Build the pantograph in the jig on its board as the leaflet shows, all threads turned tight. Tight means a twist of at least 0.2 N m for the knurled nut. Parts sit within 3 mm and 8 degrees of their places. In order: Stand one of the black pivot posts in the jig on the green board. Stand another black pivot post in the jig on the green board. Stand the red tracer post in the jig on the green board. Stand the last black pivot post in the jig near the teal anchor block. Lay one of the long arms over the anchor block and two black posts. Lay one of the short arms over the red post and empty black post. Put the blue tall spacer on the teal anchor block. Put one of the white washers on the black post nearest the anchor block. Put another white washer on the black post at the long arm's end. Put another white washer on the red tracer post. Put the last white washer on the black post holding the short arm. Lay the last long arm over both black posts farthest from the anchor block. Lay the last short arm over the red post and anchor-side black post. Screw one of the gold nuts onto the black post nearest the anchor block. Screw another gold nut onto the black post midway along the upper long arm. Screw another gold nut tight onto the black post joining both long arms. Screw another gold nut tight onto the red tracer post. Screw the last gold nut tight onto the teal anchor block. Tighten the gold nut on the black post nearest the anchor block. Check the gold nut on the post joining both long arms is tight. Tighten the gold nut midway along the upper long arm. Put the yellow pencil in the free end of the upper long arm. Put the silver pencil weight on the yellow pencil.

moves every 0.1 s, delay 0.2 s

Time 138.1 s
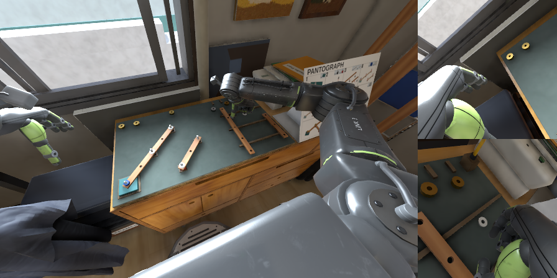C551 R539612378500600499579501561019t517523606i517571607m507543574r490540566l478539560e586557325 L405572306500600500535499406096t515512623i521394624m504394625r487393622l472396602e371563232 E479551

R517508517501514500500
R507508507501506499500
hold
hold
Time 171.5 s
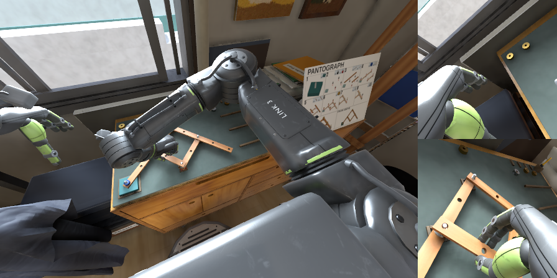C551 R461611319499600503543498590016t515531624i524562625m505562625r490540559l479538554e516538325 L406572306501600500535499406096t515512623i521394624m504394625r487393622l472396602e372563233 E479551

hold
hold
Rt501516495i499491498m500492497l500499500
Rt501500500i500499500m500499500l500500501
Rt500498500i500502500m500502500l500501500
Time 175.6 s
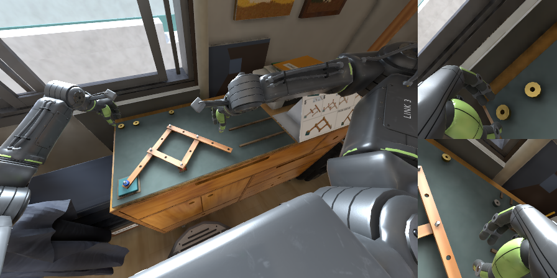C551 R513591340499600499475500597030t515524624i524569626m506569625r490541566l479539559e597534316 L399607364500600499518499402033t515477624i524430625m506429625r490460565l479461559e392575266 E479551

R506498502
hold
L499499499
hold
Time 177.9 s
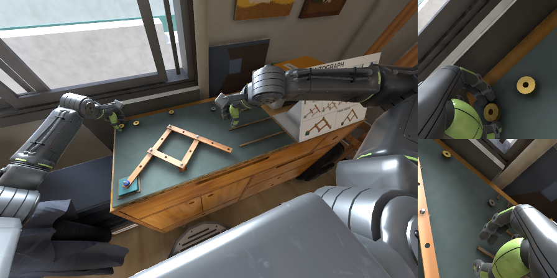C551 R521590344500600500465500594030t515524624i524569626m506569625r490541566l479539559e606538309 L400617365501600500519500402030t515476624i524431625m506431625r490460566l479461559e393578266 E479551

Lt500497500i500504500m500504500
Lt500497500i500504500m500504500
Lt500501500i500504500m500504500
Lt500498500i499500500m500501500
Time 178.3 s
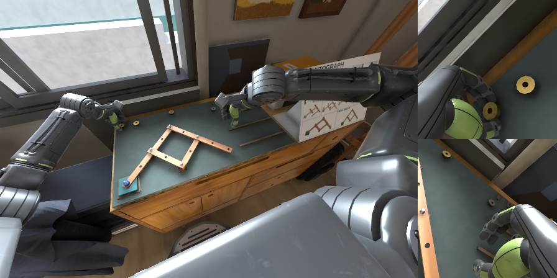C551 R521590344500600500465500594030t515524624i524569626m506569625r490541566l479539559e606538309 L400617365501600500519500402023t515473624i524435625m506435625r490460566l479461559e393578266 E479551

Lt501491498i499502499m500502499r500499498l500499499
Lt501484496i499504498m499504498r500500497l501500497
Lt501484495i499506498m499506497l501500497
Lt501485496i499508498m500508497r500500497l501499497
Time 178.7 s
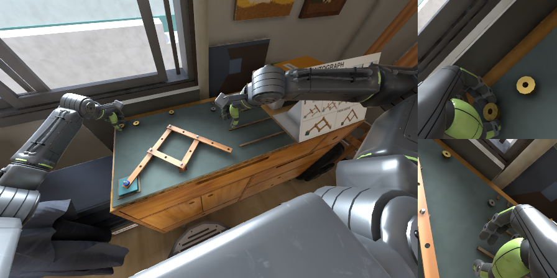C551 R521590344500600500465500594030t515524624i524569626m506569625r490541566l479539559e606538309 L400617365501600500519500402021t515473624i523436625m507437625r490460566l479461559e393578266 E479551

Li499509498r500500497l501500497
Lt500489497i499508498m500506498r500500497l500500498
Lt500491498i499506499m500504499r500500497l500500498
Lr500499497l500500498
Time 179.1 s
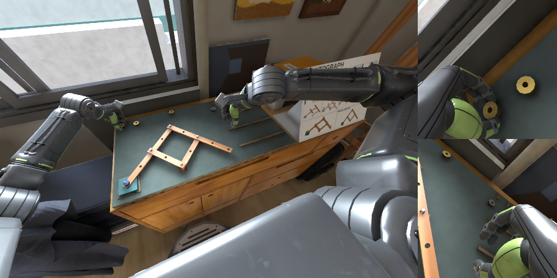C551 R521590344500600500465500594030t515524624i524569626m506569625r490541566l479539559e606538309 L400617365501600500519500402019t515471624i524436625m507437625r490460562l479460555e393578266 E479551

Ll500499498
Lr500499498
L502495497
L505488495
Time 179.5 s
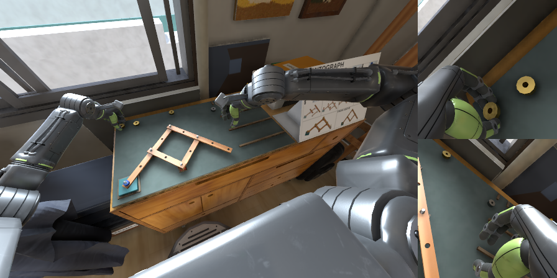C551 R521590344500600500465500594030t515524624i524569626m506569625r490541566l479539559e606538309 L400617365501600500519500402020t515471624i524437626m507437625r490459558l479460553e393578266 E479551

L512483489500501500500m499505498r499499499l500499499
L524482480500502500500
L533484472500502500500
L537484468500502500500t501488497i499506498m500505498r500499499
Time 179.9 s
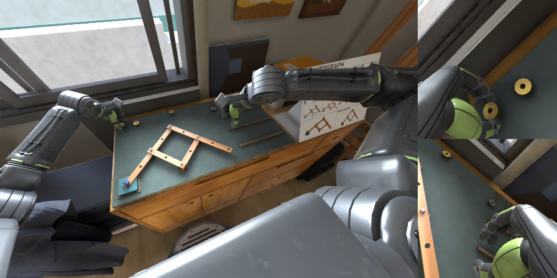C551 R521590343500600500465500594030t515524624i524569626m506569625r490541566l479539559e606538309 L402613363501600500518500402020t515471624i524437626m507437625r490459557l479459552e392578264 E479551

L537485467500502500500t501487496i499507497m500506497
L539486467500502499500t502485496i499508497m500507497r500499499
L539488468499503499500
L540488467m500506498e499500499
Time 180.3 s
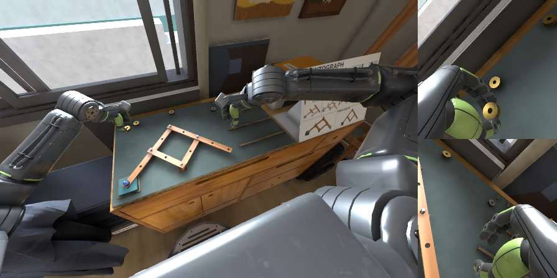C551 R521590344500600500465500594030t515524624i524569626m506569625r490541566l479539559e606538309 L417606350500600501515501401019t515471624i523437625m506437625r490458556l478459551e388580259 E479551

L540490466499502500500t501485496e501500502
L539492466499503500500e503502504
L534495471
L524498480
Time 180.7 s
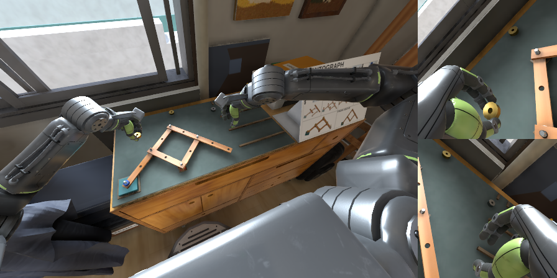C551 R521590344500600500465500594030t515524624i524569626m506569625r490541566l479539559e606538309 L434602336500600501512501401019t515471624i524437625m506438625r490457556l478459551e388581258 E479551

L514500488500501499500
Lt501488497i499506498m500505498
Lt500490498i499505499m500504499
L500499499
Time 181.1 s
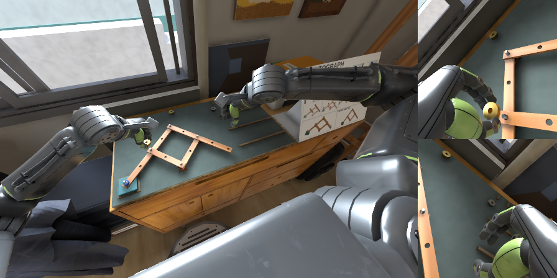C551 R521590344500600500465500594030t515524624i524569626m506569625r490541566l479539559e606538309 L445600327501600500510500400019t515471624i524437625m506438625r490457556l478459551e389582260 E479551

hold
L500503499
L499510499499500501500
L499514499
